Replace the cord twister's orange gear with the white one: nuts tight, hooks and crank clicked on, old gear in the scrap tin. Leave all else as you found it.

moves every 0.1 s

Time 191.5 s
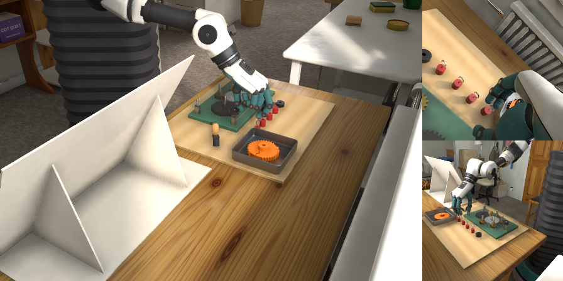C534 R526623462500600501594500465034t523522624i524570625m507571625r490540566l479539559e431557503

R486498483t493506499
R478499492t491501500
R476500502t491495501
R481500514t493491502
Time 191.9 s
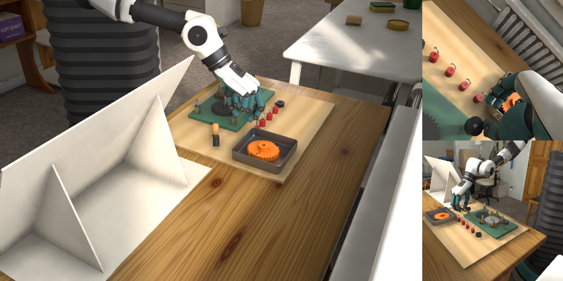C534 R519623460500600500594500465024t513531622i524570625m507571625r490540566l479539559e425554498

R489500522t498489502
R502500523t501490502
R513499519t505494501
R521499508t504497501
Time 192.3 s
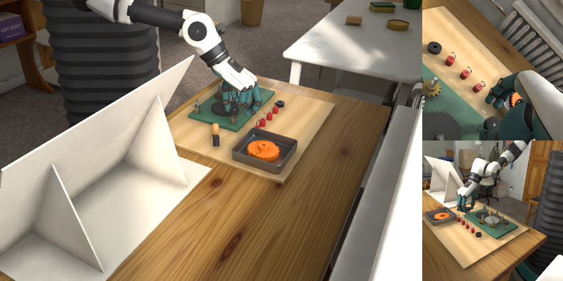C534 R521623467500600500594500465038t512518625i524570625m507571625r490540566l479539559e423557500

R522499497t504501500
R516498487t503504500
R507498480t501508499
R495498478t498509499
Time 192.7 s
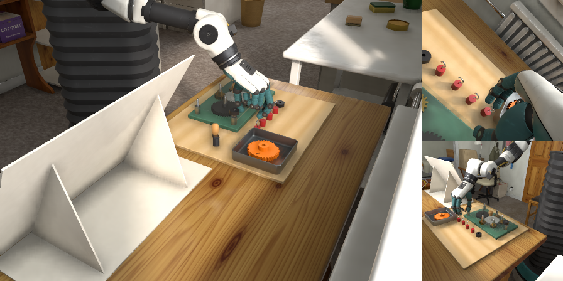C534 R527623462500600501594500465034t522522625i524570625m507571625r490540566l479539559e432557503

R484499481t493506499
R476500491t492501500
R474499503
R479499516t497494501
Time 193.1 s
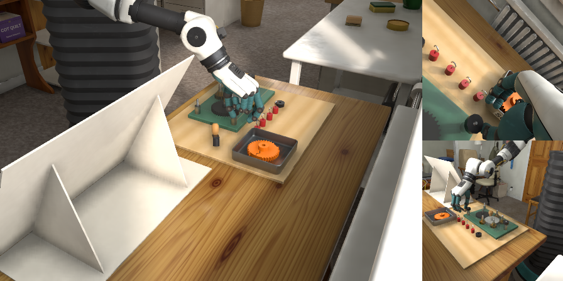C534 R519624459500600500594500465030t513526624i524570625m507571625r490540566l479539559e425554498

R487498523t499496500
R497498522t501496500
R502499516t502498500
R500499505t502500500
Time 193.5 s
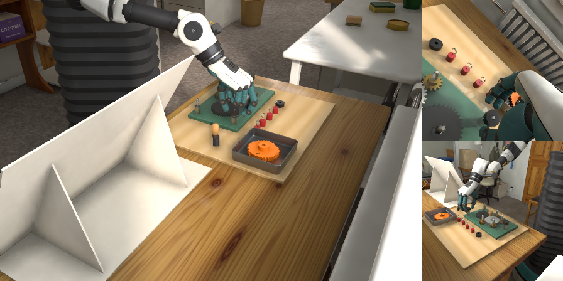C534 R517624467500600500594500465034t513522624i524570625m507571625r490540566l479539559e420555499

R496499497t502501500
R495498495
hold
hold
